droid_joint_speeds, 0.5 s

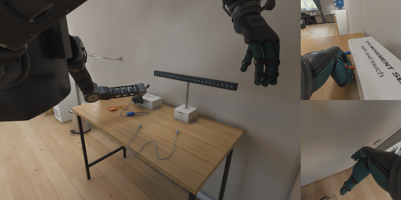R joints 127 5 -131 61 -66 103 -44, 617 -146 448, 8 6 -100, -13 -99 -7, 96, tips 15 -12 123, 21 106 124, 4 106 125, -13 107 122. L joints -3 35 22 75 -12 -79 125, 360 762 30, 34 35 -87, 72 -69 0, 0, tips 14 -36 105, 18 -57 108, 7 -45 62, -10 -43 55. Torso joints 402. Base. Camera 311 -525 523, 10 94 -34, 99 -10 0

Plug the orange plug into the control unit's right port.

[0.01, 0.02, 0.00, 0.03, 0.00, 0.00, 0.01, 0.00, 0.000, 0.000, 0.000, 0.000, 0.000, 0.000, 0.000, 0.000, 0.000, 0.000, 0.000, 0.000, -0.12, -0.05, 0.04, 0.14, -0.01, -0.04, 0.02, 1.00, 0.000, 0.000, 0.000, 0.000, 0.000, 0.000, 0.000, 0.000, 0.000, 0.000, 0.000, 0.000, 0.000, 0.001, 0.000, -0.001]
